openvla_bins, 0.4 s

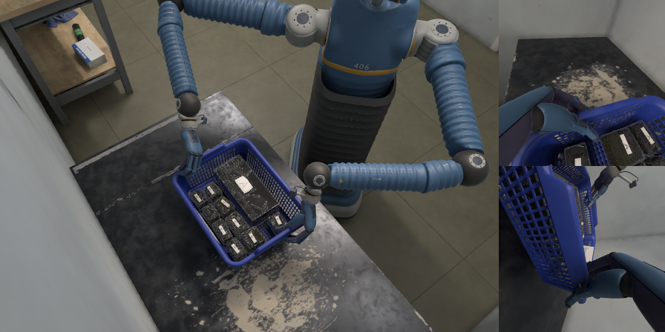R -238 14 1489, -43 80 43, 58 61 -55, 18, tips 15 24 146, 23 57 143, 6 57 142, -11 57 137. L 109 223 1366, -71 50 50, -53 -84 9, 16, tips 15 -23 146, 25 -52 143, 7 -56 142, -10 -58 138. Camera 1426, 0 -53 -85

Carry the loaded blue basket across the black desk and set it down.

184 125 135 128 128 128 9 128 128 128 128 128 128 128 128 128 128 128 128 184 125 135 128 128 128 2 128 128 128 128 128 128 128 128 128 128 128 128
